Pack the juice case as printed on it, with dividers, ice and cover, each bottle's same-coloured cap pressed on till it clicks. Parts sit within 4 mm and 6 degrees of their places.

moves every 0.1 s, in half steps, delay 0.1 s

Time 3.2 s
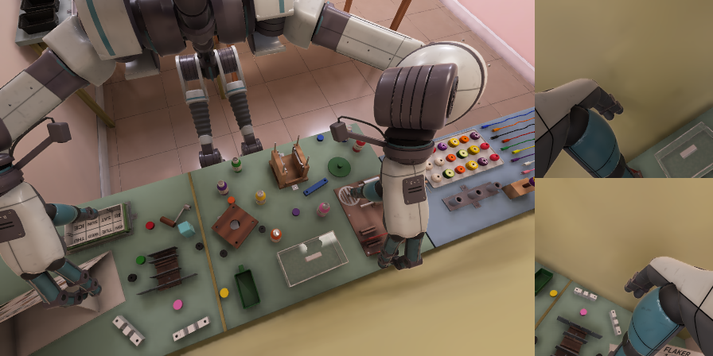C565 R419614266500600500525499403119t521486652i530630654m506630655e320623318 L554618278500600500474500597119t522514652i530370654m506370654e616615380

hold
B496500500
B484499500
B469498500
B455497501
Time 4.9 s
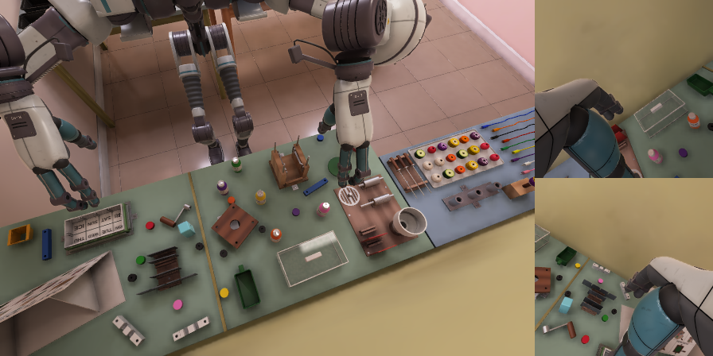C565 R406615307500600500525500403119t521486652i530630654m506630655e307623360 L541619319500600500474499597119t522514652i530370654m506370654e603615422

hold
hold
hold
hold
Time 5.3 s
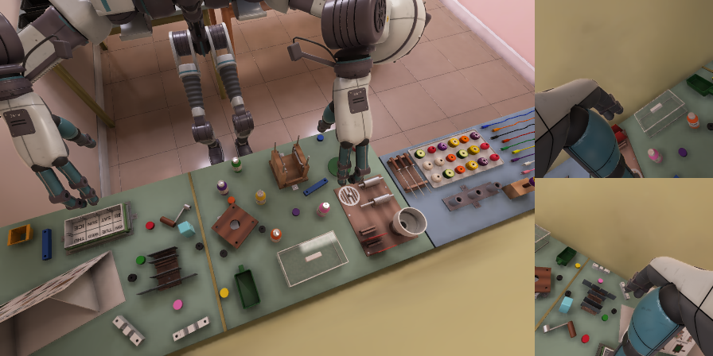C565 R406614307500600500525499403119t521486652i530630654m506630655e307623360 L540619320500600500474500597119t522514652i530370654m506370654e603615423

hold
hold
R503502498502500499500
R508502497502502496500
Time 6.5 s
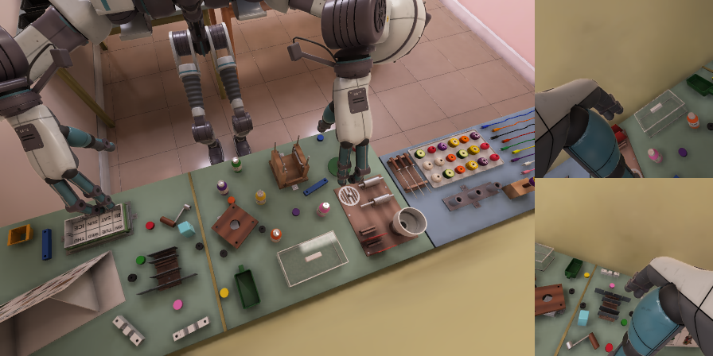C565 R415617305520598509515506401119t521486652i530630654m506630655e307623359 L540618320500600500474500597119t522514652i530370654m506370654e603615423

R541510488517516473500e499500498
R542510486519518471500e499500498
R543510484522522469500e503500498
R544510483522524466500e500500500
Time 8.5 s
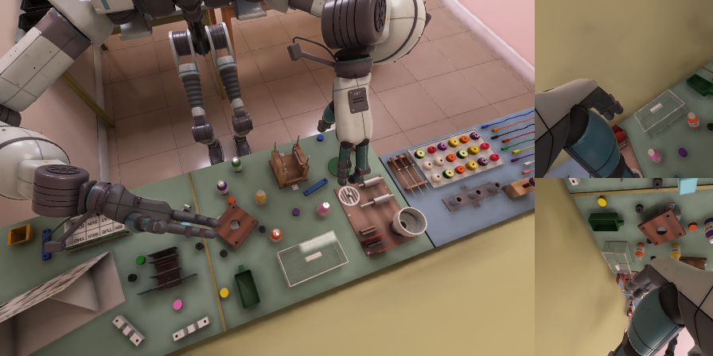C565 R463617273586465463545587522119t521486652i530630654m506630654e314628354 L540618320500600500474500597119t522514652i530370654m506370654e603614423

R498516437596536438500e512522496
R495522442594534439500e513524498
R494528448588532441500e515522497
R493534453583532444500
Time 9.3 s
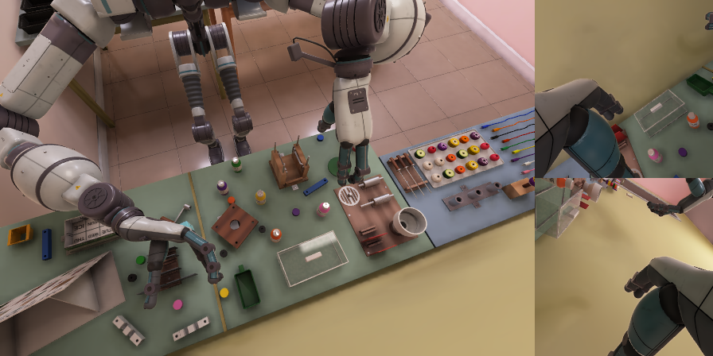C565 R458632249531511406592471527119t521486652i530630654m506630654e320637352 L540619320500600500474500597119t522514652i530370654m506370654e603615423

R491564484571530465500
R489562485568528470500
R486556488561528475500
R483550490557528480500
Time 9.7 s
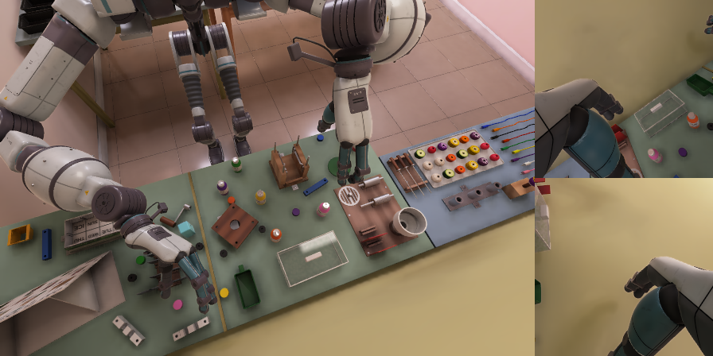C565 R455647245520552417581444484119t521486652i530630654m506630654e323638351 L540618320500600500474500597119t522514652i530370654m506370654e603615423

R479542491554528485500e510472483
R476532491549528489500e507462480
R472524493547526493500e506456481
R469520495544526495500e503454483
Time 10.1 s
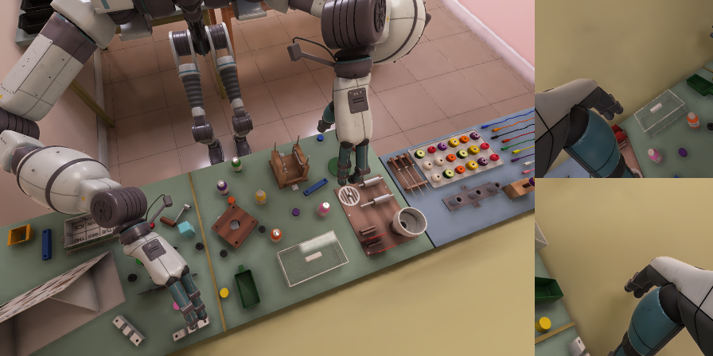C565 R450657245512578439568448447119t521486652i530630654m506630654e325633347 L540619320500600500474500597119t522514652i530370654m506370654e603615423

R468510496538524497500e504454485
R468508501534522500500e505460486
R468502501532522499500e503458488
R471500504530520500500e502458489
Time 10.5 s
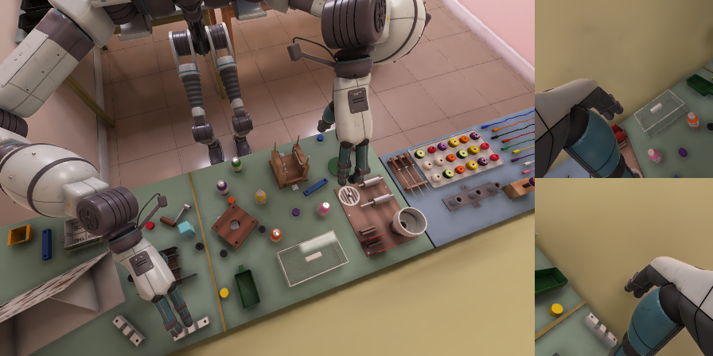C565 R443660245505592461555465424119t521486652i530630654m506630654e326624344 L540618320500600500474500597119t522514652i530370654m506370654e603615423

R472496506527518500500e501462492
R476496508524516499500e502466493
R477496509523516501500e502468493
R478494511521514502500e499468496
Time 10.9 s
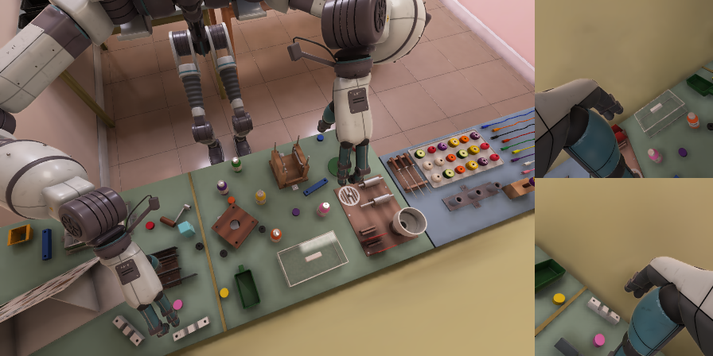C565 R437660247502598479544480412119t521486652i530630654m506630654e326616343 L540618320500600500474500597119t522514652i530370654m506370654e603615423

R480494510518512501500e504476495
R483492510517510500500e499476498
R485496511516510501500e499478498
R488496507511508502500e500482497
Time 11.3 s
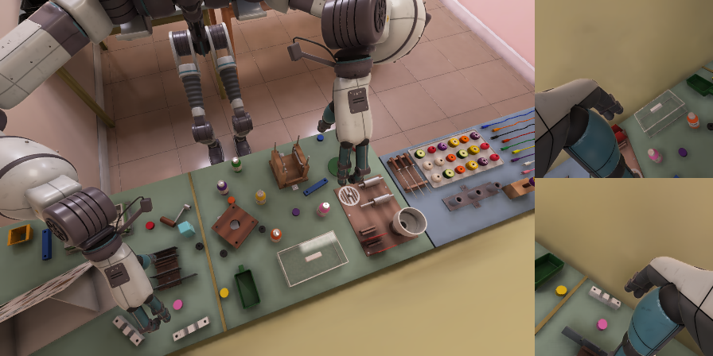C565 R433659250501600492536493407119t521486652i530630654m506630654e326611342 L540619320500600500474500597119t522514652i530370654m506370654e603615423

R492494506508506501500
R494496505507504500500
R495496504506504501500
hold
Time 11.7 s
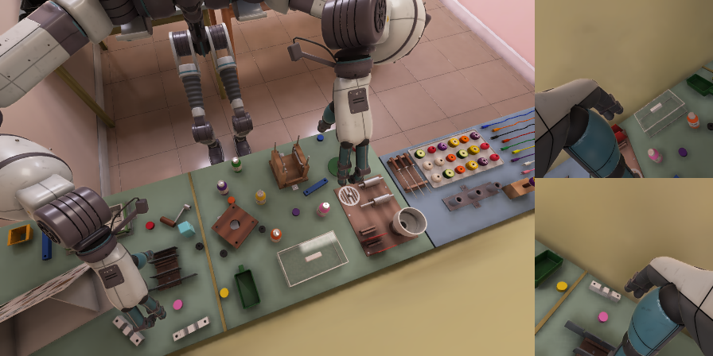C565 R431658252500600499532499405119t521486652i530630654m506630654e326608341 L540618320500600500474500597119t522514652i530370654m506370654e603615422

hold
hold
R498504501t500503501i500497501m500496500
R498510501t500507501i500493501m500493500
R497512500502500499500t500510501i500490501m500490500
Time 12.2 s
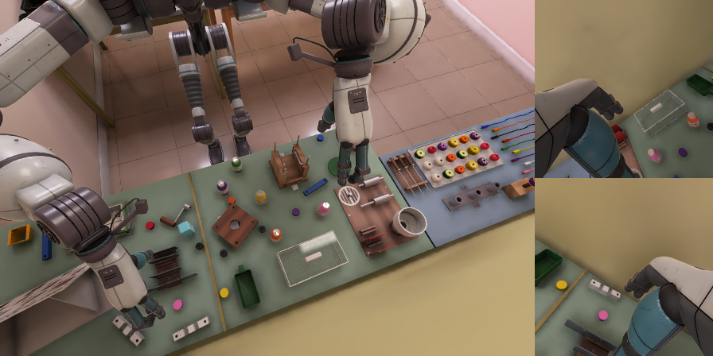C565 R431658252500600499531499405119t521487652i530629654m506630654e326608341 L540618320500600500474500597119t522514652i530370654m506370654e603615422

R499512498t500511500i500490500m500489500
R500512500t500510500i500490500m500489500
R500512500t500510500i500490500m500489500
R500512500t500511500i500489500m500489500
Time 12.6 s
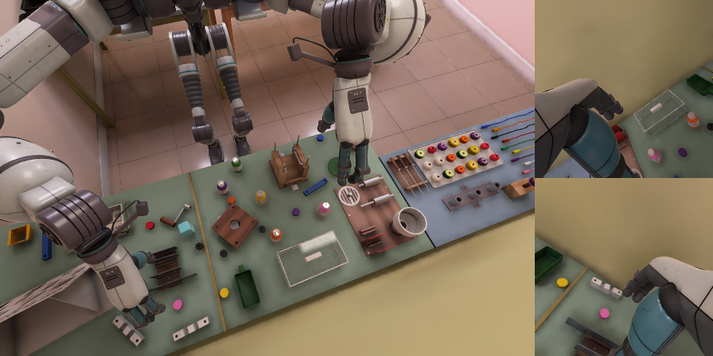C565 R430661252500600500531500405096t522500653i530616655m506616654e326609341 L540618320500600500474500597119t522514652i530370654m506370654e603615422

R498512501t500511500i500489500m500489500
R498512501t500512500i500489500m500489500e498494501
R499510498t500511500i500490500m500489500e502494499
R500508500t500510500i500489500m500489500e502500499
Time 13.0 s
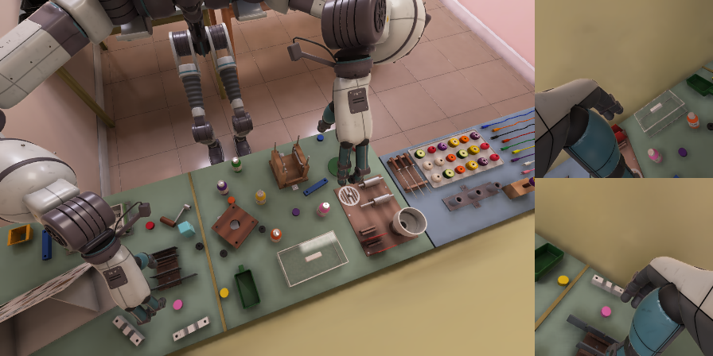C565 R430663252500600500531500405069t522513653i530602655m506603654e326609342 L540618320500600500474500597119t522514652i530370654m506370654e603615422

R498514501501500502500t500509500i500489500m500489500e502506499
R499512498t500509500i500489500m500489500
R500512500t500509500i500489500m500489500
R500510500t500509500i500489500m500488500
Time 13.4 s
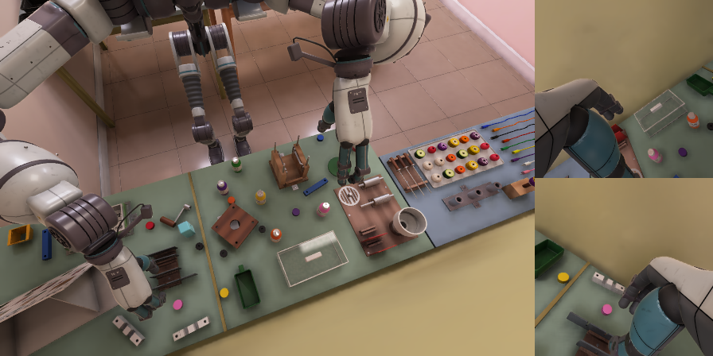C565 R430666252499600500531501405044t522524653i530589655m506589655e326610341 L540619320500600500474500597119t522514652i530370654m506370654e603615422

R500510500t500510500i500494500m500489500
R500510500t500510500i500494500m500495500
R500512500t500499500i500497500m500499500
R500512500t500506498i500491498m500497499
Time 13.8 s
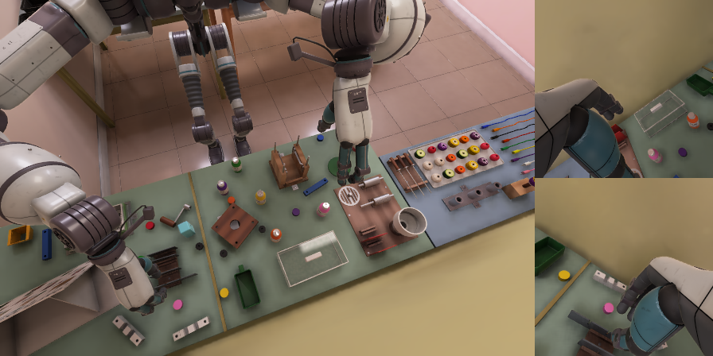C565 R430668252499600500531501405021t522536653i530579655m506576655e326611342 L540618320500600500474500597119t522514652i530370654m506370654e603615422

R500510500t500501500i500498500m500498500
R500510500t500504500
R498512501t500502501
R498512501t500504499i500497499m500498499
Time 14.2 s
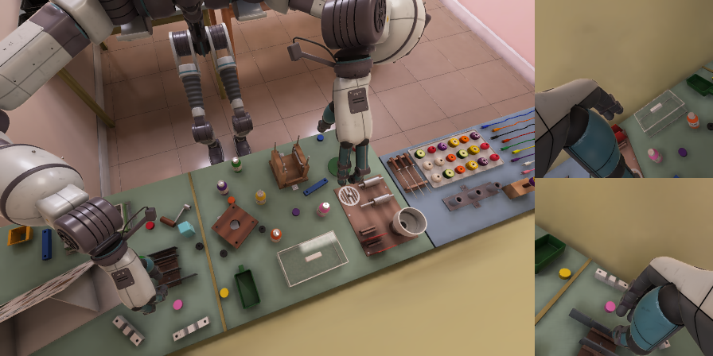C565 R430670252499600500531500405015t522539653i530574655m506575655e326612342 L540618320500600500474500597119t522514652i530370654m506370654e603615422

R499512498t501512496i500491497m500496498
R500510500t500501500i500501500m500501500
R500510500i500504501m500502501
hold
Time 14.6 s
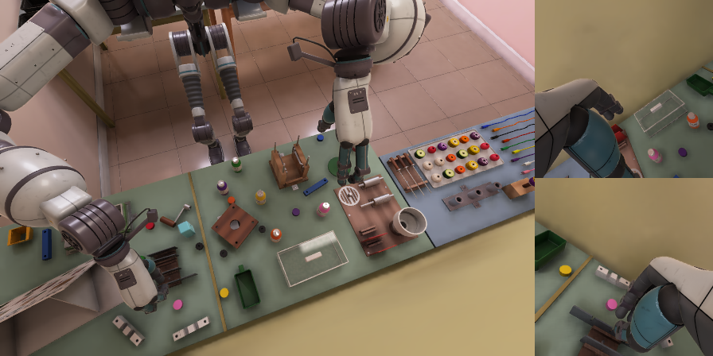C565 R430673252499600500531501405003t522547651i530569653m506572653e326613342 L540618320500600500474500597119t522514652i530370654m506370654e603615422

hold
hold
R500518500
R500538500
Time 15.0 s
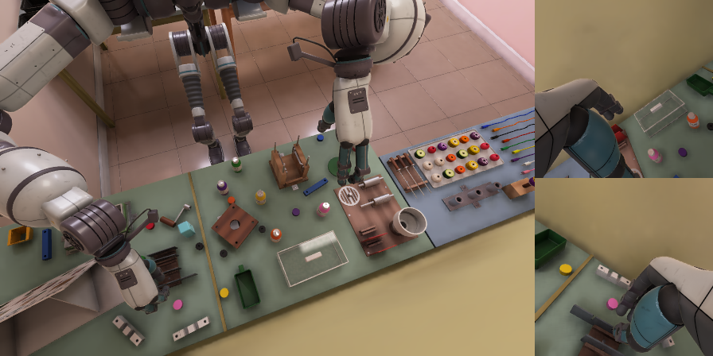C565 R430673252499600500531500405012t522542653i530575655m506575655e326614342 L540618320500600500474500597119t522514652i530370654m506370654e603615422

R498548501e501512502
R497542500t500501500i500498500m500498500
R500524500t500505500i500495500m500495500
R501514502i500494500m500495500
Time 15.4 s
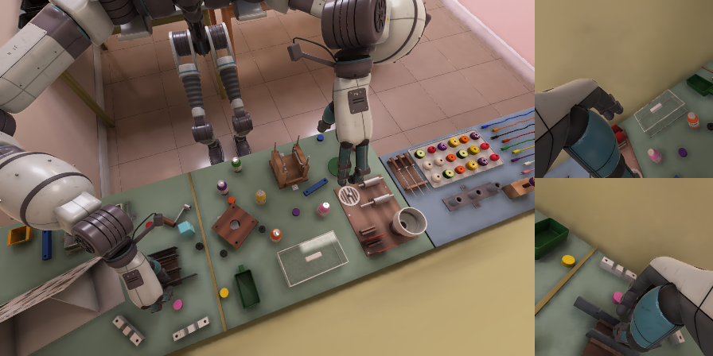C565 R430682252499600500531500405012t522542653i530575655m506574655e327616342 L540618320500600500474500597119t522514652i530370654m506370654e603615423

Ri500494500m500495500
Rt500504500i500494500m500495500
Ri500495500m500495500
Rt499500500i500498500m500499500
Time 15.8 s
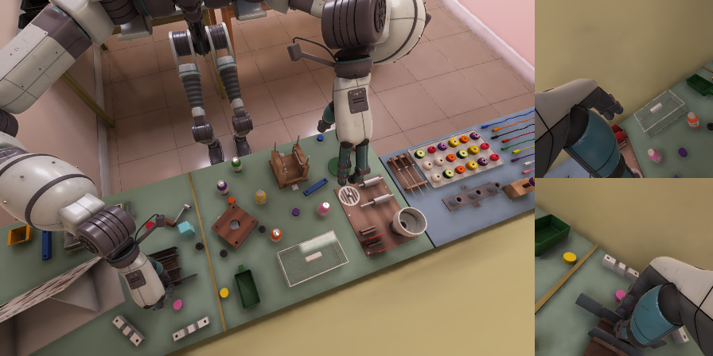C565 R430683252499600500531500405001t522547653i530568655m506568655e327617342 L540618320500600500474500597119t522514652i530370654m506370654e603615423

Rt500506498i500496498m500499499
R498496501t501512495i500492496m500497497
R498474501t502516494i500490495m500495497
R500446503
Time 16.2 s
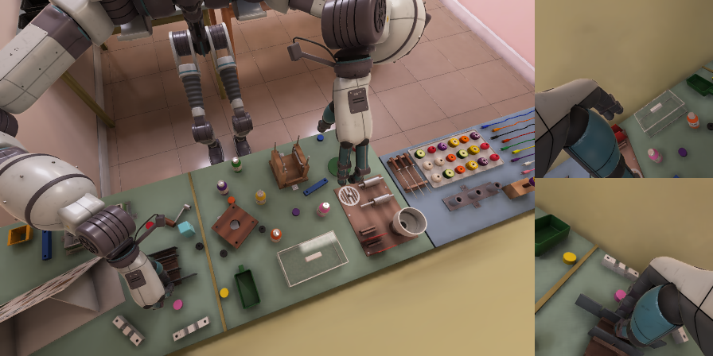C565 R430683252499600500531501405000t522548653i530566655m506567654e327617342 L540619320500600500474500597119t522514652i530370654m506370654e603615423

R497420512i499489496
R490408527e478462511
R482416550e465462520
R474430569e455470530
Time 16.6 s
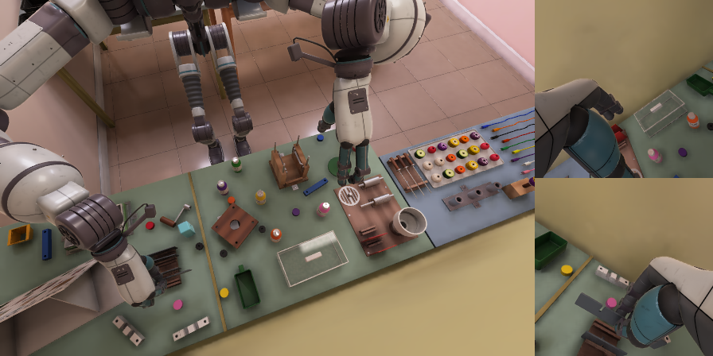C565 R429668255499600500531500405000t522548652i530566654m506567654e324612343 L540619320500600500474500597119t522514652i530370654m506370654e603615423

R468458585e445480540
R466474592e443486547
R459494597e442494553
R451498593e435490560
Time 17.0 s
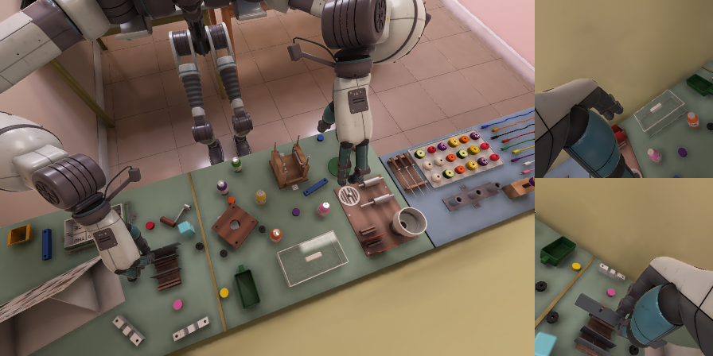C565 R423658272500600499531500405000t522548652i530566654m506567654e312607352 L540619320500600500474500597119t522514652i530370654m506370654e603615423

R438504585
R427502573
R415500557
R405500542
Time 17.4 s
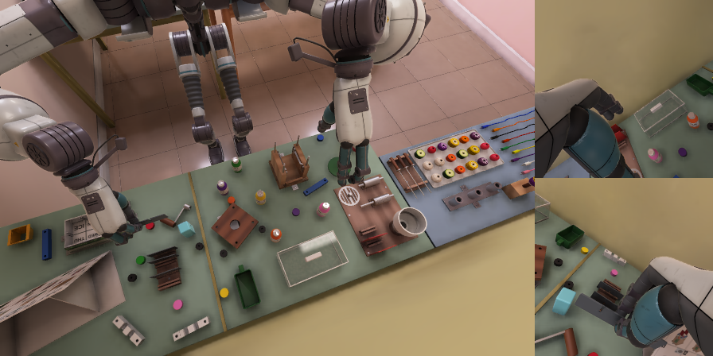C565 R410657290499600499531499405000t522548652i530566654m506567654e298605366 L540619320500600500474500597119t522514652i530370654m506370654e603615422

R399502524
R395504510
R397510501
R400520499502502499500
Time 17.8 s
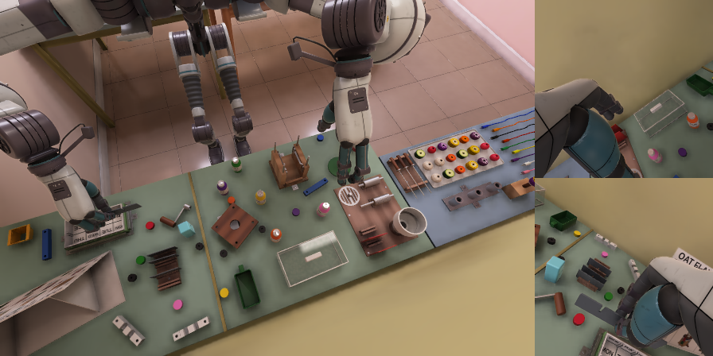C565 R389658296499600500531500405000t522548652i530566654m506567654e285604386 L540618320500600500474500597119t522514652i530370654m506370654e603615422

R409542497
R424560498
R452566498
R477558499
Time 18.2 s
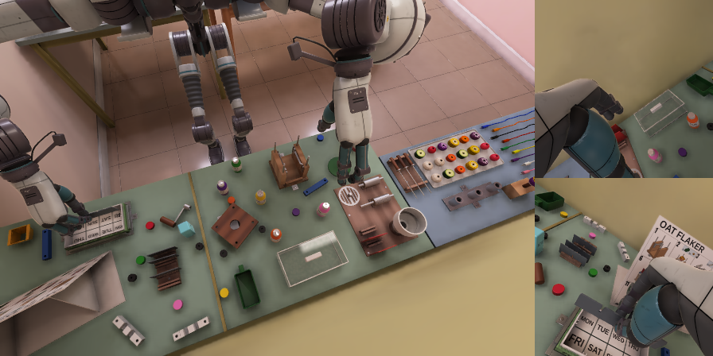C565 R370666296500600500531500405000t522548652i530566654m506567654e279602400 L540618320500600500474500597119t522514652i530370654m506370654e603615422

R493534500
R500512500
hold
hold
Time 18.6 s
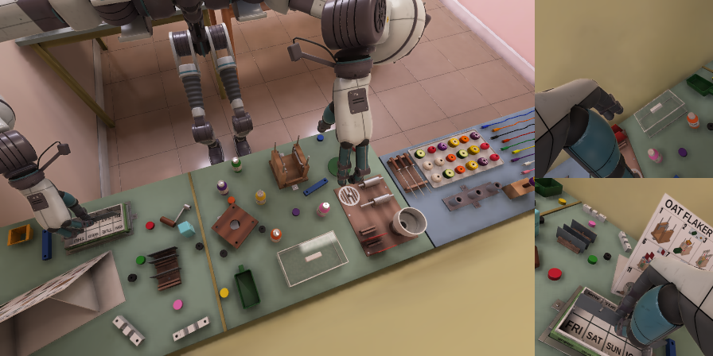C565 R367674296500600500531500405000t522548652i530566654m506567654e278603402 L540619320500600500474500597119t522514652i530370654m506370654e603615422

R497508500494500499500
R496518498490502497500
R497514500
hold
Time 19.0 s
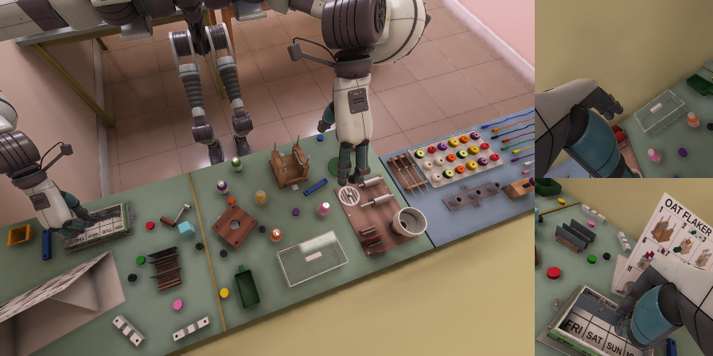C565 R366676296501600497530497405000t522548652i530566654m506567654e278603403 L540619320500600500474500597119t522514652i530370654m506370654e603615422

hold
R500500500498500497500
R500500500496498498500
hold
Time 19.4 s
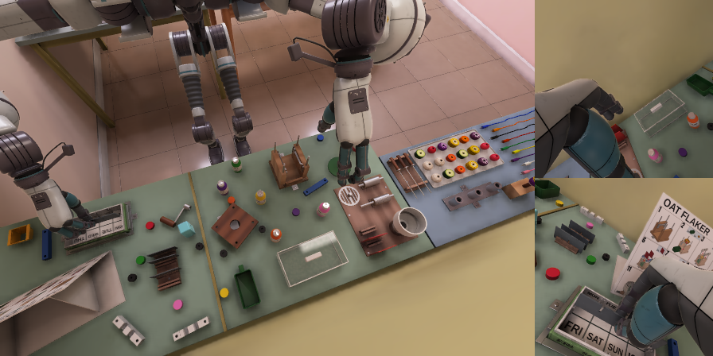C565 R366676295502600495530495405000t522548652i530566654m506567654e277603403 L540619320500600500474500597119t522514652i530370654m506370654e603615422

R500500500499500498500
hold
hold
R500502500501500502500
R499504498503500500500
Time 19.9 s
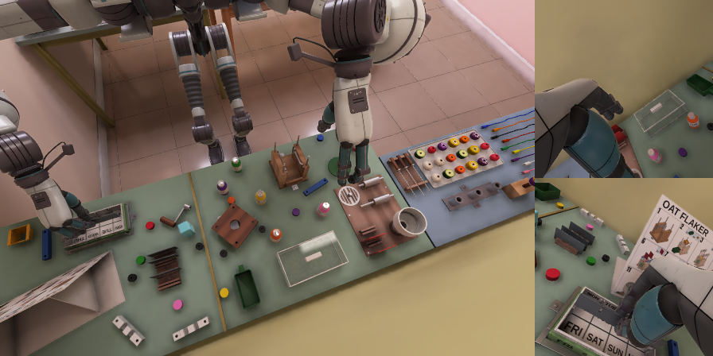C565 R366676295503600494530494405000t522548652i530566654m506567654e277602404 L540618320500600500474500597119t522514652i530370654m506370654e603615422

R499508498
R500512500
hold
hold
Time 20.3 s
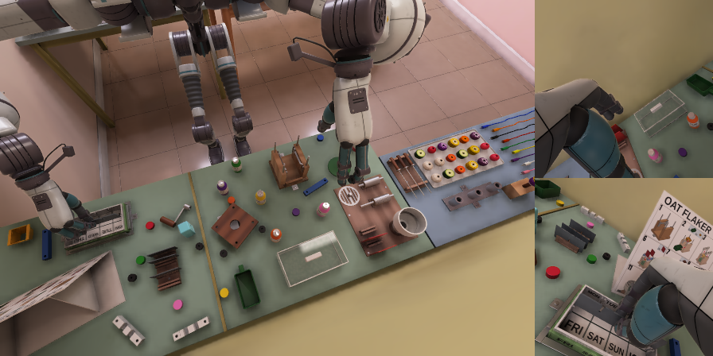C565 R366678295503600495530495405000t522548652i530566654m506567654e277603403 L540618320500600500474500597119t522514652i530370654m506370654e603615422

R500500500
hold
R500502500t502517494i499487495m501494498
R500512500t502522491i499484493m501493497
R501522502t502523491
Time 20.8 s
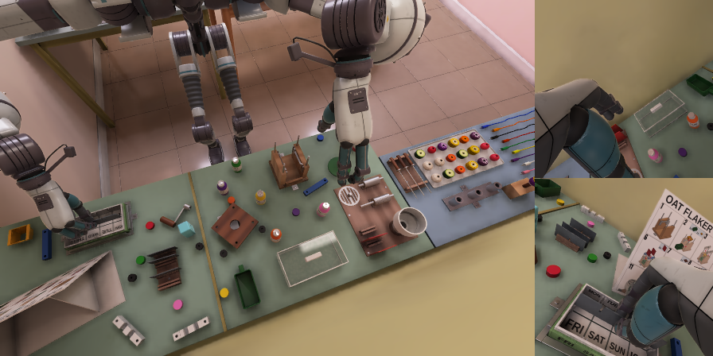C565 R366679295503600495530495405000t522548652i529565654m506566654e277603403 L540618320500600500474500597119t522514652i530370654m506370654e603615422

R501524502497500500500i500484493
R500520500t503523491
R498514501500500500500
R500506500t502518494i498488495m500494498
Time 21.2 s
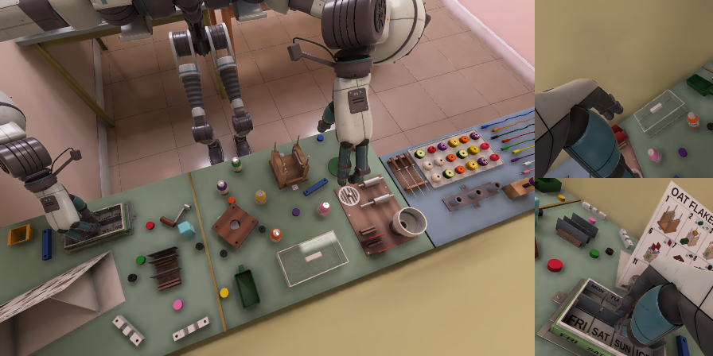C565 R366683295503600494530494405000t522549652i531565654m506566654e278603403 L540618320500600500474500597119t522514652i530370654m506370654e603615422

Rt500506498i499496498m500498499
Rt499500500i499500500m500501500
Rt500499500i501500500
Ri500501500m500501500
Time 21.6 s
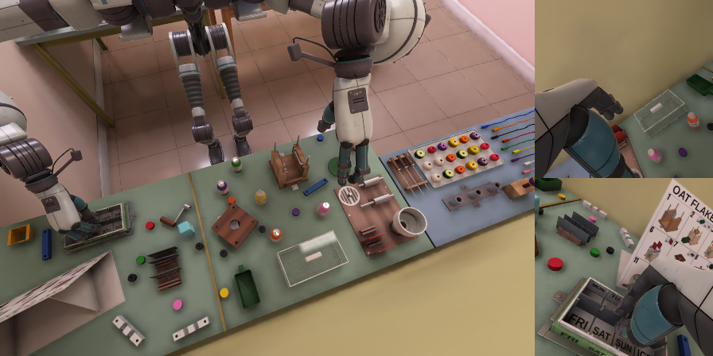C565 R366684296503600495530494405000t522547653i530567655m506567655e278604403 L540618320500600500474500597119t522514652i530370654m506370654e603615422

Rt500499500m500501500
Rt500498499i500503499m500503499
Rt500494500i500509500m500507500
Rt500494500i500507500m500506500
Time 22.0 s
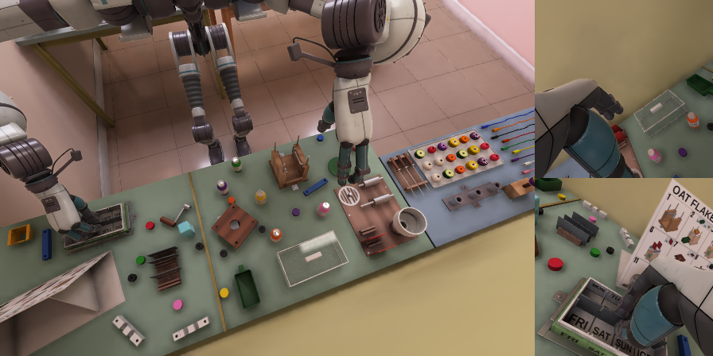C565 R366684295503600495530494405003t522545652i530568654m506569654e278604403 L540618320500600500474500597119t522514652i530370654m506370654e603615422

Rt500496501
Rt500499500
R500494500t500501500
R502470499t500501500
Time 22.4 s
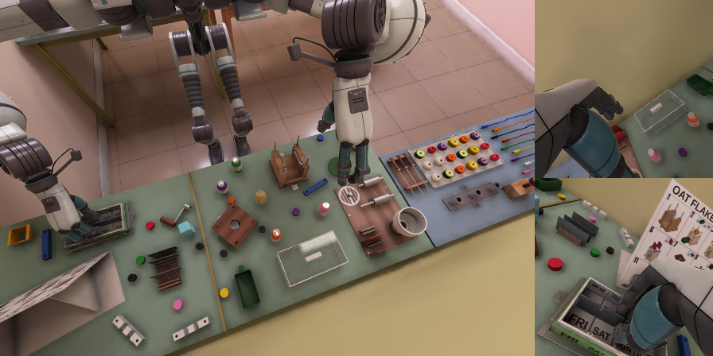C565 R366684296503600495530494405013t521541653i530575655m506575654e278604403 L540618320500600500474500597119t522514652i530370654m506370654e603615422

R508440497t500501500i500499500m500499500
R529422486t500502500
R554420473501500502500t501507498i499495498m500498499e518502447
R579438459504500502500t500501500i499500500m499500500e533504416
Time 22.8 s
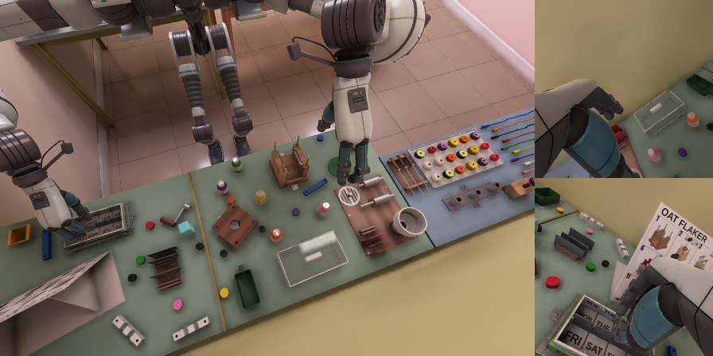C565 R370671294503600494530494405011t522542653i530574654m506574654e278603402 L540618320500600500474500597119t522514652i530370654m506370654e603615422

R592460453t500504499i500497499m500498499
R599482450502500503500t500507498i500496499m500497499
R601492448502502503500t501509497i500493498
R604498449502502503500t500497501i500503501m500501501
